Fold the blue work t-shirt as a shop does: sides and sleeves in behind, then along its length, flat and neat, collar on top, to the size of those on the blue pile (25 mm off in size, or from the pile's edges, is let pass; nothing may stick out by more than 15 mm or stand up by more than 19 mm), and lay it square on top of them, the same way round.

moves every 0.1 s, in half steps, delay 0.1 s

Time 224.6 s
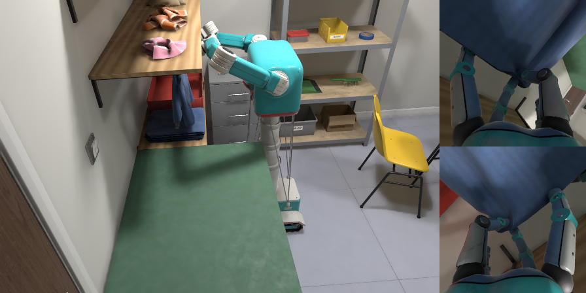C538 R430678692414546475456411488001t500483621i575500622m500498623r425500622e473686769 L434677641414545475544589512001t500519621i575500622m500505620r425500622e494646584

R451506480495498514500e496528490 L455506480495498514500
R451504482496498512500e496528488 L453502482498498512500
R451502484498498510500e496524488 L453500484498500510500
R450500486498498508500e497514486 L452500486498500508500
R450500488498498506500e497508486 L452502486498498506500
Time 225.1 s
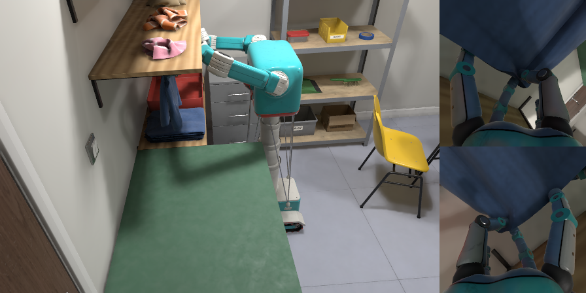C538 R416680687411535472466406490001t500483621i575500622m500498623r425500622e472692766 L420679636410535473533594510001t500519621i575500622m500505620r425500622e491651583

R452496490498498506500e498504490 L454498490
R458498492 L460498494498500504500
R468498495500500504500 L468496495
R476498497500500504500 L478500495500500504500
R488496500 L490496498
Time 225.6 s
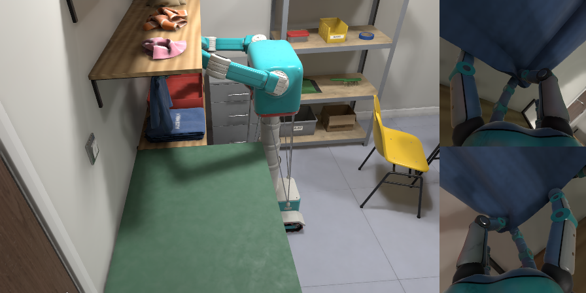C538 R403680685410532471470405490001t500483621i575500622m500498623r425500622e472694762 L408679634409532472530595509001t500519621i575500622m500505620r425500622e489654585

hold
R504496500
L502496500
hold
hold
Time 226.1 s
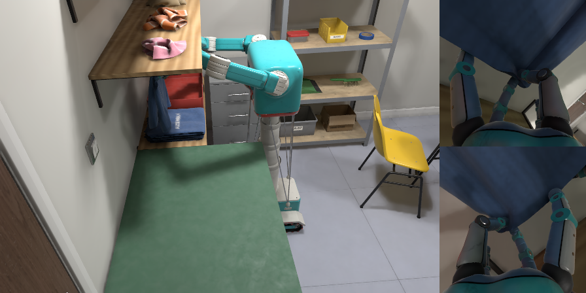C538 R402680685409531471470405491001t500483621i575500622m500498623r425500622e471694761 L407679634409531472529595509001t500519621i575500622m500505621r425500622e488654585

hold
L504496500
hold
hold
hold
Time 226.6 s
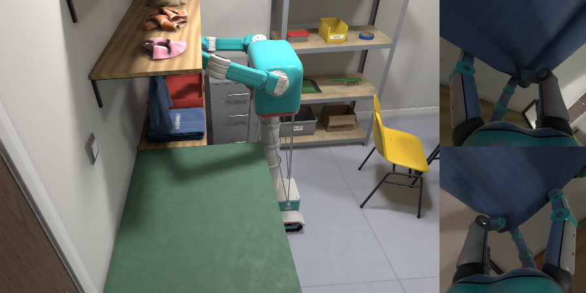C538 R402680685409531471470405491001t500483621i575500622m500498623r425500622e471694761 L407679634409531472529595509001t500519621i575500622m500505621r425500622e488654585

hold
hold
hold
hold
hold
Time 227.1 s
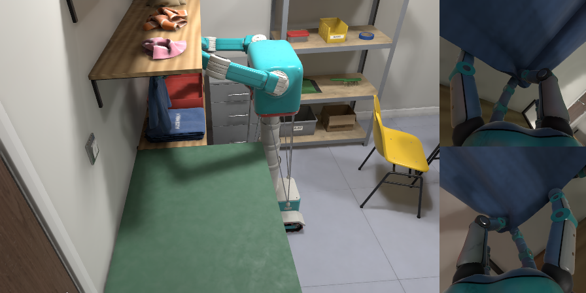C538 R402680685409531471470405491001t500483621i575500622m500498623r425500622e471694761 L407679634409531472529595509001t500519621i575500622m500505621r425500622e488654585

hold
hold
hold
hold
hold
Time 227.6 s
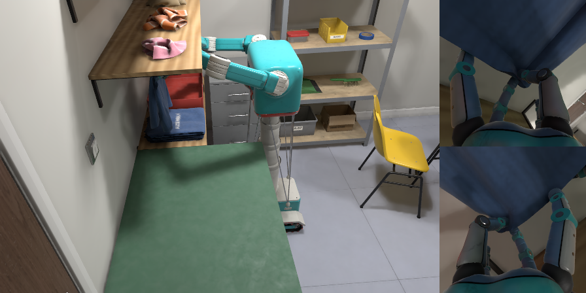C538 R402680685409531471470405491001t500483621i575500622m500498623r425500622e471694761 L407679634409531472529595509001t500519621i575500622m500505621r425500622e488654585

hold
hold
hold
hold
hold
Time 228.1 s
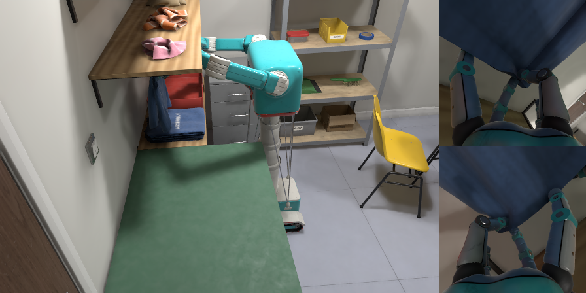C538 R402680685409531471470405491001t500483621i575500622m500498623r425500622e471694761 L407679634409531472529595509001t500519621i575500622m500505621r425500622e488654585

hold
hold
hold
L502496500
R496496500 L494496500
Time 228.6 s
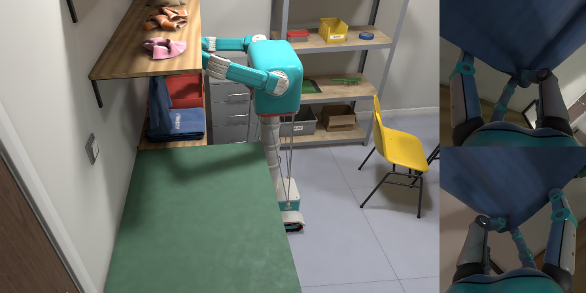C538 R402680685409531471470405491001t500483621i575500622m500498623r425500622e471694761 L407679634409531472529595509001t500519621i575500622m500505621r425500622e488654585

R486496499 L486496499
R476498497 L478498497
R472498497 L472498497
R468496497 L466498497
R464496497 L464498497
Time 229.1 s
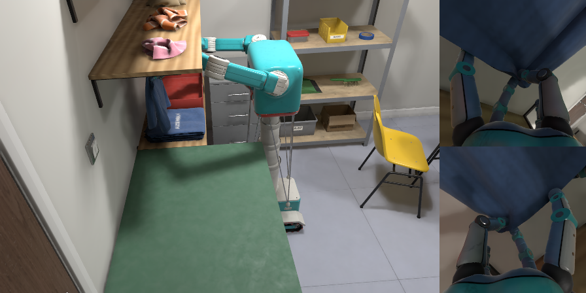C538 R396680684409531471470405491001t500483621i575500622m500498623r425500622e471693759 L401679634409531472529595509001t500519621i575500622m500505621r425500622e487656587

R462498497 L462498495500500500500
R462498497500502502500 L462498495
R464498497 L460498496
R464498497 L460498496
R462498497 L460500494500502500500
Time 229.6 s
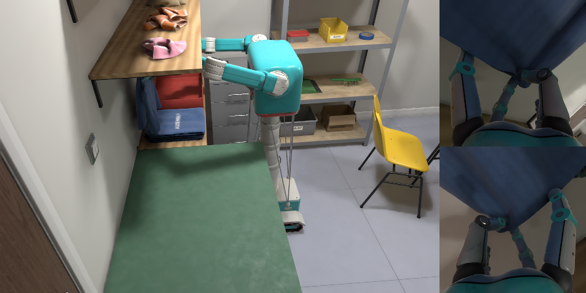C538 R385681683409531472470405491001t500483621i575500622m500498623r425500622e470692754 L389680633409531472530595510001t500519621i575500622m500505621r425500622e484659592

R462500497 L462502495
R472506497500502500500 L470504497
R484510499 L482510499
R494512500 L494514500
R498514500 L500516500
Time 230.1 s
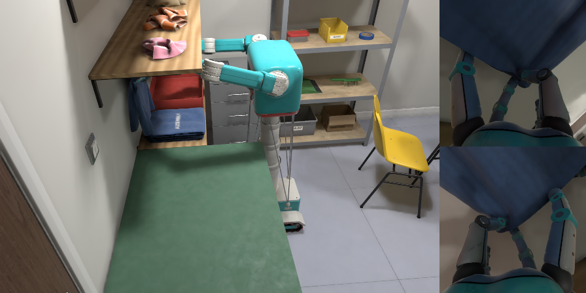C538 R376683683409531473470405491001t500484621i575500622m500498623r425500622e470691748 L380682632409532472530595509001t500519621i575500622m500505621r425500622e482663597

R500508500 L500508500
hold
hold
hold
hold
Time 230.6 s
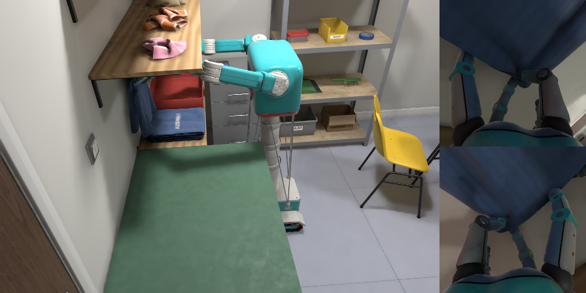C538 R376685682409531473470405491001t500484621i575500622m500498623r425500622e470692747 L380684632409531472530595509001t500519621i575500622m500505621r425500622e481665597

hold
L504496498
hold
hold
hold
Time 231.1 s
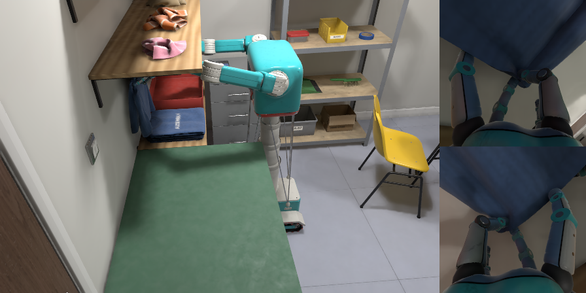C538 R376685682409531473470405491001t500484621i575500622m500498623r425500622e470692747 L380684632409531472530595509001t500519621i575500622m500505621r425500622e481664597

hold
hold
R498502502 L496500502
R492508504 L490506504498502500500
R490516504 L490514504
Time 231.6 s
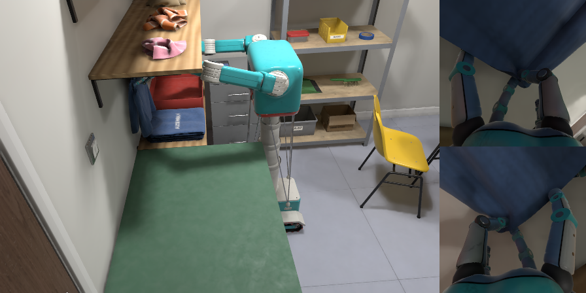C538 R375686683409531473470405491001t500484621i575500622m500498623r425500622e470693747 L379685632409531473530595509001t500519621i575500622m500505621r425500622e481665597

R496518502 L498518504
R508522500e501512514 L510522502
R520524501500500498500 L520524501502500498500
R526520503 L526520501
R530516503500498498500 L530516503500500498500
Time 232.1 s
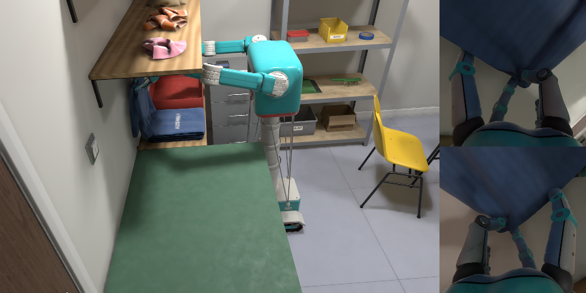C538 R376693683409532473469405491001t500484621i575500622m500498623r425500622e470696749 L380692633409533473531595509001t500519621i575500622m500505620r425500622e480668597

R532514505502498496500 L534514503500500496500
R534510505 L536512503
R536510503500500498500 L536510503502498498500
R536512503500500496500 L536512503502498496500
R534514503 L536512503
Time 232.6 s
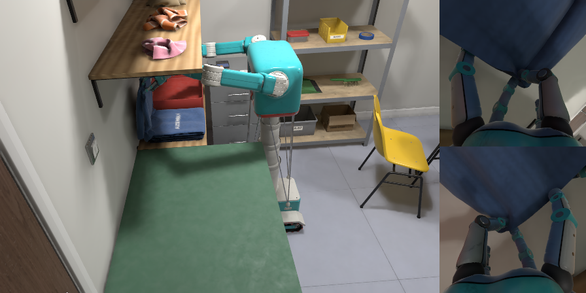C538 R385698684410535472466406490001t500483621i575500622m500498623r425500622e471700755 L389696633410535473534594510001t500519622i575500622m500505620r425500622e482667592

R532514503502500496500 L534514503500500496500
R532514503 L534516503500500496500
R532514503500500496500 L534514501502500496500
R532516503500500496500 L532514501502500496500
R532516501502500496500 L532516503
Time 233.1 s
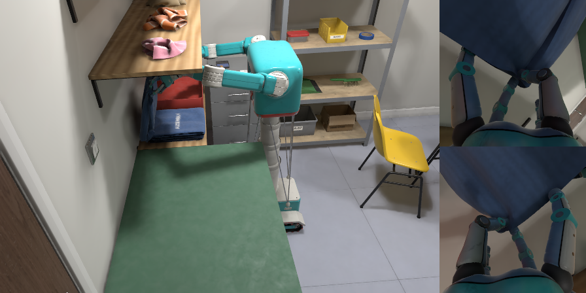C538 R394703685412539473463408489001t500483621i575500622m500498623r425500622e472704759 L398701634412539474537592511001t500520622i575500622m500505620r425500622e483666588

R532516501 L532518503500500496500
R530518503500500496500 L532516501500498496500
R530518503 L530516503502498496500
R530518503502500496500e505508516 L530518503
R530520503 L530520503500500496500
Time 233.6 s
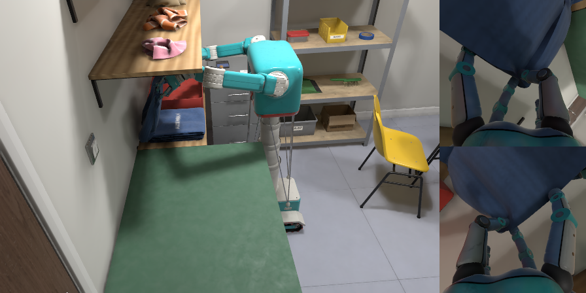C538 R402708685413542473460409488001t500483621i575500622m500498623r425500622e473708763 L406707635413542473540591512001t500520622i575500622m500505620r425500622e483667586

R528518501502498498500 L530520501500500496500
R526518501500498496500 L528518503
R524516503 L524516503502500498500
R518512503502500498500 L520512501
R514508501 L516508501500500498500
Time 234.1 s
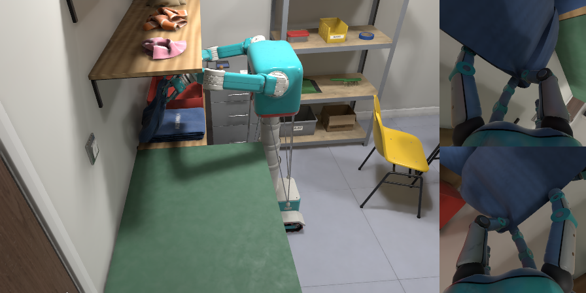C538 R408714686415545473457410487001t500483621i575500622m500498623r425500622e475711765 L413713635414545474543589513001t500520622i575500622m500505620r425500622e483668584

hold
Lm500527474
hold
R504496500
hold
hold
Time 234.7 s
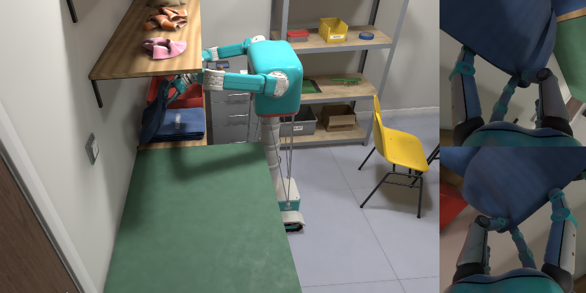C538 R410715686415545473457411486001t500483621i575500622m500498623r425500622e475712766 L414714635415545474543589513001t500520622i575500622m500506620r425500622e483669584

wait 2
R508504502 L508504502
R514510503500500498500 L516510503
R522516505 L522516505502498498500
R526520505500500498500 L526520505502498496500
R530524505500500498500 L532526507
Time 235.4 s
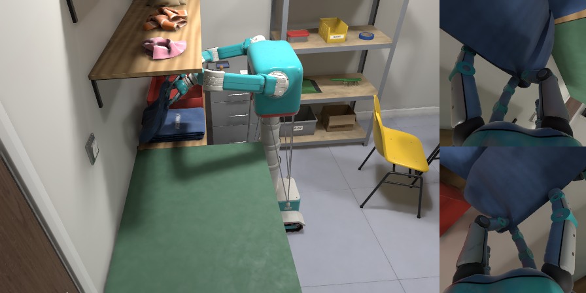C538 R412718687415546473456411486001t500483621i575500622m500498623r425500622e476714767 L417717636415546473544589514001t500520622i575500622m500506620r425500622e483670584

R534526505500500496500 L534530507502500498500
R534528505502500496500 L534530507502500496500
R532528505502500496500e508514510 L532528507
R534528505e510514510 L534528507502500496500m500527474
R534530505500500498500 L534530505
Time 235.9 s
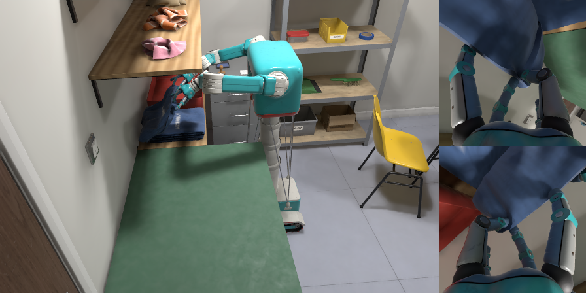C538 R420726688417549474453413485001t500483621i575500622m500498623r425500622e478719770 L425725638417549474546587515001t500520622i575500622m500506620r425500622e482673585

R534528503500500496500 L534530505502500498500
R534530503502500496500 L534530505500500496500
R534530503502500496500 L534528505500500496500
R532528503 L534528503502498498500
R534528503500500498500 L534528503502498496500m500527474
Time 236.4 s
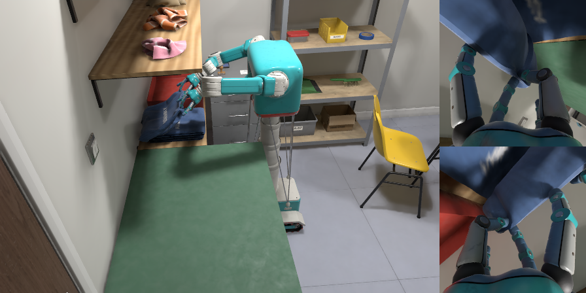C538 R429735689419552474450415485001t500483621i575500622m500498623r425500622e481724772 L434734639418552475549586516001t500520622i575500622m500506620r425500622e480678586

R534528503500500498500 L534528503500500496500
R532528503502500496500 L534528503
R532528503e508514504 L532530503500500498500t500478487e495510514
R534530503502500496500 L532530503502500496500e495500518
R534530503 L534528505502500496500e495504520
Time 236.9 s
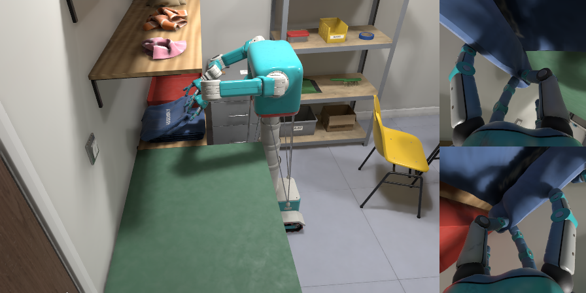C538 R438744690420554475448416484001t500483621i575500622m500498623r425500622e485730773 L443744639420554475551584516001t500520622i575500622m500506620r425500622e479683589

R534530501500500496500 L534528503502500496500e495504518
R532530501500500496500 L532530503502500494500m500527474e495498522
R528526503502500496500 L528526503e495502520
R526524503 L528524503500500496500e495502520
R522518501500500498500 L522520501e497502522
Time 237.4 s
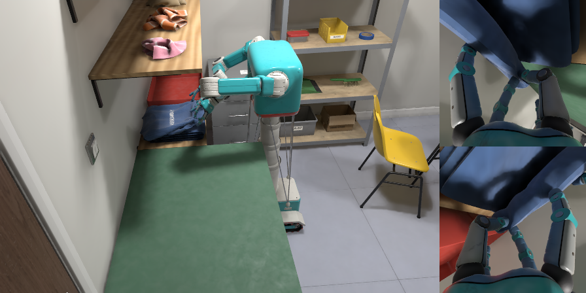C538 R446754691422558476445418483001t500483621i575500622m500498623r425500622e488735774 L451753640422557476555582518000t500520622i575500622m500506620r425500622e478683594

R518512501500500498500 L516512503m500527474e497496520
R510506500 L510504502
hold
hold
Lm500528474
